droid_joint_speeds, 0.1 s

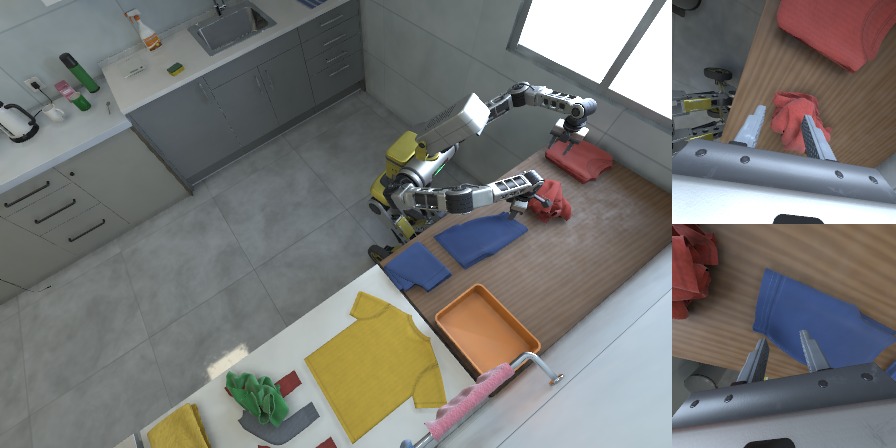R joints 125 0 -115 76 -50 80 46, 439 41 124, 0 -1 -100, 30 -95 1, 44. L joints 124 61 -100 85 105 -111 -65, 436 377 202, 0 0 -100, 100 1 0, 51. Torso joints 240. Base. Camera 507 -866 1345, -43 29 -86, 73 67 -14

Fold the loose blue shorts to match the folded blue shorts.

[-0.07, -0.22, -0.13, -0.17, 0.02, -0.09, 0.49, 0.60, 0.00, 0.00, 0.00, 0.00, 0.00, 0.00, 0.00, 0.54, 0.000, 0.000, 0.000, 0.00]
